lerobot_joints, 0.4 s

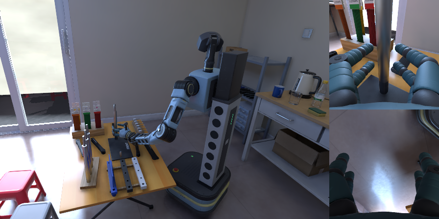R joints 15 53 -27 111 -127 95 91, 407 -301 581, -1 0 -100, -53 85 0, 112, tips 19 -66 131, 19 66 131, -19 66 131, -19 -66 131. L joints -11 38 -16 81 52 29 76, 529 376 567, 100 -1 -1, -1 -100 0, 34, tips 19 25 131, 19 -25 131, -19 -26 131, -19 25 131. Torso joints 470. Base. Camera -519 1167 1303, 56 -72 -40, -77 -63 6
{"right_j1.pos": 14.6, "right_j2.pos": 52.8, "right_j3.pos": -27.5, "right_j4.pos": 110.6, "right_j5.pos": -126.6, "right_j6.pos": 95.0, "right_j7.pos": 90.9, "right_grip.pos": 100, "right_thumb_x.pos": 18.6, "right_thumb_y.pos": -65.8, "right_thumb_z.pos": 131.2, "right_index_x.pos": 18.6, "right_index_y.pos": 65.7, "right_index_z.pos": 131.2, "right_middle_x.pos": -18.6, "right_middle_y.pos": 65.7, "right_middle_z.pos": 131.2, "right_ring_x.pos": -18.6, "right_ring_y.pos": -65.7, "right_ring_z.pos": 131.2, "left_j1.pos": -11.5, "left_j2.pos": 37.7, "left_j3.pos": -16.4, "left_j4.pos": 80.7, "left_j5.pos": 51.8, "left_j6.pos": 29.1, "left_j7.pos": 76.3, "left_grip.pos": 31, "left_thumb_x.pos": 18.5, "left_thumb_y.pos": 25.3, "left_thumb_z.pos": 130.6, "left_index_x.pos": 18.6, "left_index_y.pos": -25.3, "left_index_z.pos": 130.9, "left_middle_x.pos": -18.6, "left_middle_y.pos": -25.9, "left_middle_z.pos": 130.9, "left_ring_x.pos": -18.6, "left_ring_y.pos": 25.0, "left_ring_z.pos": 130.8, "t1.pos": 469.6, "forward.pos": 0.0, "left.pos": 0.0, "turn_left.pos": 0.0}

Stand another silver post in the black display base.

{"right_j1.pos": 14.6, "right_j2.pos": 52.8, "right_j3.pos": -27.4, "right_j4.pos": 110.6, "right_j5.pos": -126.6, "right_j6.pos": 95.0, "right_j7.pos": 90.9, "right_grip.pos": 100, "right_thumb_x.pos": 18.6, "right_thumb_y.pos": -65.8, "right_thumb_z.pos": 131.2, "right_index_x.pos": 18.6, "right_index_y.pos": 65.7, "right_index_z.pos": 131.2, "right_middle_x.pos": -18.6, "right_middle_y.pos": 65.7, "right_middle_z.pos": 131.2, "right_ring_x.pos": -18.6, "right_ring_y.pos": -65.7, "right_ring_z.pos": 131.2, "left_j1.pos": -19.7, "left_j2.pos": 37.4, "left_j3.pos": -12.3, "left_j4.pos": 87.0, "left_j5.pos": 53.1, "left_j6.pos": 30.5, "left_j7.pos": 72.9, "left_grip.pos": 32, "left_thumb_x.pos": 18.5, "left_thumb_y.pos": 25.8, "left_thumb_z.pos": 130.6, "left_index_x.pos": 18.6, "left_index_y.pos": -26.1, "left_index_z.pos": 130.8, "left_middle_x.pos": -18.6, "left_middle_y.pos": -27.0, "left_middle_z.pos": 130.8, "left_ring_x.pos": -18.6, "left_ring_y.pos": 25.9, "left_ring_z.pos": 130.7, "t1.pos": 469.6, "forward.pos": 0.0, "left.pos": 0.0, "turn_left.pos": 0.0}
